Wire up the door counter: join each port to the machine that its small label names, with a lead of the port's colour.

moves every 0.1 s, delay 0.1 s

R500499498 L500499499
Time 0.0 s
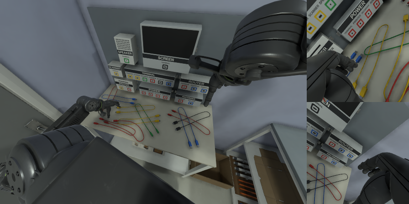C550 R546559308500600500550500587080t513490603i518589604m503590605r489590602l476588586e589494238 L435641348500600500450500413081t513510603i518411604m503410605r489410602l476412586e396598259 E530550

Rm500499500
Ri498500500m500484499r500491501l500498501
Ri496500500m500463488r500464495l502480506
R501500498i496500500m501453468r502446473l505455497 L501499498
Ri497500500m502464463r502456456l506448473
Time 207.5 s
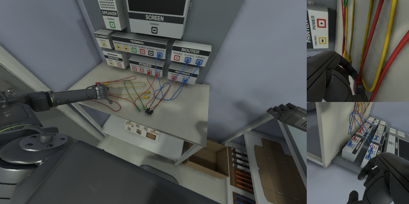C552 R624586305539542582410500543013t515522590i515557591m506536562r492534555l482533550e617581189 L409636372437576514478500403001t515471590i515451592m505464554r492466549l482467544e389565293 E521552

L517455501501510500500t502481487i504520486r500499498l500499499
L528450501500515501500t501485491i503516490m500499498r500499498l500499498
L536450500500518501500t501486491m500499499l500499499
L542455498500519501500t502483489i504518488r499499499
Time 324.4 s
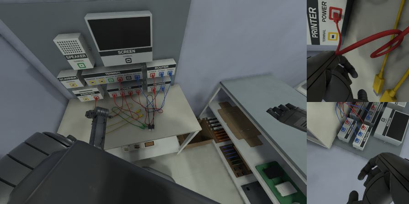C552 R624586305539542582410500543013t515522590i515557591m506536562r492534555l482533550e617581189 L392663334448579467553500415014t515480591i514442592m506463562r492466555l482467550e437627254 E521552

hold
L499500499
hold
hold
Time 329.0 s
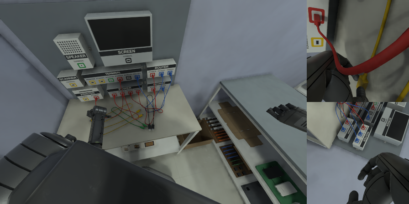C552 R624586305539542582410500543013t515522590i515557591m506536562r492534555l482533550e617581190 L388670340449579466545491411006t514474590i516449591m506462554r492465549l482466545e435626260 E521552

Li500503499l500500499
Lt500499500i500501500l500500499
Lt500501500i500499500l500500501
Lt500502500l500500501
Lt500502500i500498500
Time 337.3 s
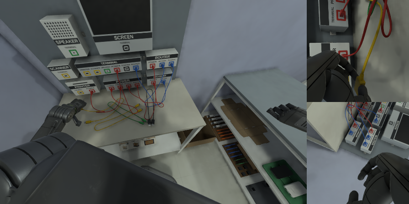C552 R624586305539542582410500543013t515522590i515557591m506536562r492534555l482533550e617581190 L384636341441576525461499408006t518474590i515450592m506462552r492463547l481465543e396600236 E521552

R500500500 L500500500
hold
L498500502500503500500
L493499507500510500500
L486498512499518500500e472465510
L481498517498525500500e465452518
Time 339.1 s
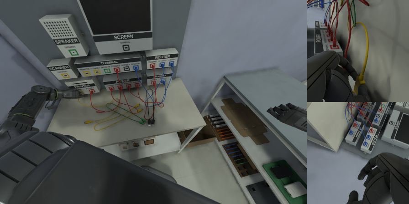C552 R624586305539542582410500543013t515522590i515557591m506536562r492534555l482533550e618581189 L370637368486577562401493486006t517474591i515449592m506462552r492463547l481465543e387583277 E521552

Lt500483490i504516490m500500499r500500498
Lt499488493i503512493
hold
Lr500500501
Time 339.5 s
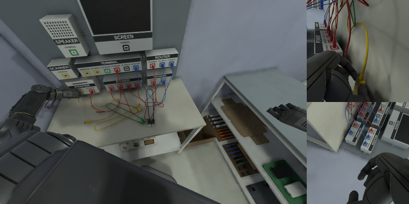C552 R624586305539542582410500543013t515522590i515557591m506536562r492534555l482533550e618581190 L370637368486577562401492487006t517474591i516449592m506462552r492463546l481465542e387583278 E521552

L501499499
hold
hold
Lt504488494i494512492m500500501l501500501
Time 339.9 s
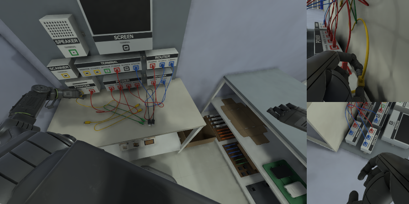C552 R624586305539542582410500543013t515522590i515557591m506536562r492534555l482533550e618581189 L370637368486577562401492487005t513474590i524451592m506462551r492463547l481465542e387583278 E521552

hold
Lt505488494
hold
hold
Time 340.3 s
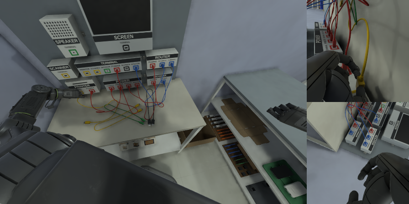C552 R624586305539542582410500543013t515522590i515557591m506536562r492534555l482533550e618581189 L370637368486577562401492487006t515474590i519449592m506462552r492463547l482465543e387583278 E521552

hold
hold
hold
L498498500503501500500
L496498502507501501500
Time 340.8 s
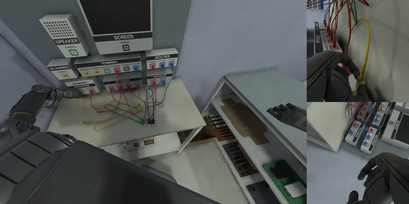C552 R624586305539542582410500543013t515522590i515557591m506536562r492534555l482533550e618581189 L370637368486577562401492487006t516474590i518449592m506462552r492463547l482465543e387583278 E521552

L495498502508500502500
L495498502507500502500
L497498502
L498499503502500500500
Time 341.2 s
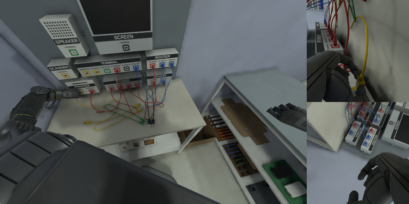C552 R624586305539542582410500543013t515522590i515557591m506536562r492534555l482533550e618581189 L369636369485572567401492486006t516474590i518449592m506462552r492463547l482465543e388585277 E521552

L499499503t503488494i499512492
L500499503
L502499501
L503499500
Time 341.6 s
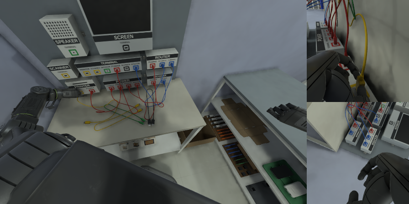C552 R624586305539542582410500543013t515522590i515557591m506536562r492534555l482533550e618581189 L368636371485571569401492486006t517474590i518449592m506462552r492463547l482465543e389585279 E521552

L504499500
L504499501
L505499501
hold
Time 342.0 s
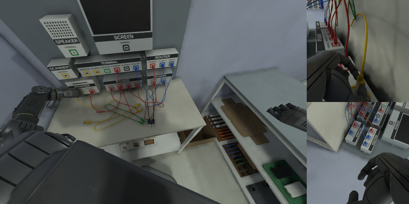C552 R624586305539542582410500543013t515522590i515557591m506536562r492534555l482533550e618581190 L370636371485571569401492486006t517474590i517449592m506462552r492463547l482465543e389585278 E521552

L502499500
L500499500500499499500t502486494i501513492
L498499501502495494500t501486494
L497500501503491489500t501484493
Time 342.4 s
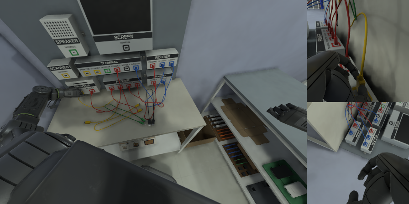C552 R624585305539542582410500543013t515522590i515557591m506536562r492534555l482533550e618581190 L370636372485571569401492486006t518475590i516450591m506462552r492463547l482465543e389585278 E521552

L497500501503491488500t501482490i504515490
L497500501502494492500t501479488i504518488
L498500501501497496500t501478486i505520485
Lt501476484i506522483
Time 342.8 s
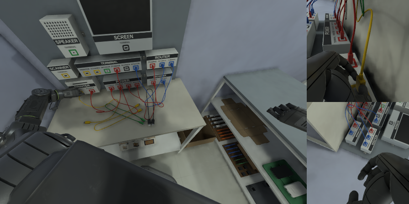C552 R624586305539542582410500543013t515522590i515557591m506536562r492534555l482533550e617581190 L370636372487571569403504477006t519474590i515449591m506462552r492463547l482465543e390588279 E521552

Lt501475483i506523482
hold
Lt500475483
hold
hold
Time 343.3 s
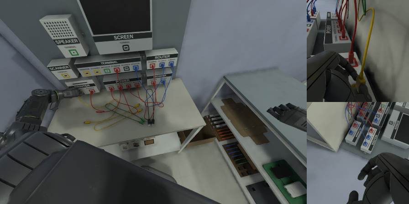C552 R624586305539542582410500543013t515522590i515557591m506536562r492534555l482533550e617581190 L370636372487571569403506476005t519473591i515449592m506462552r492463547l482465543e390588279 E521552

L499499499
hold
L498500500
L498500502
L498500503
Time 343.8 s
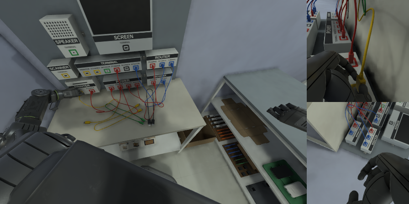C552 R624586305539542582410500543013t515522590i515557591m506536562r492534555l482533550e617581190 L370636372487571569403506476005t519473591i515449592m506462552r492463547l482465543e390588278 E521552

L498499504
L498500505t499475483i506524481
L497500506
L497500507
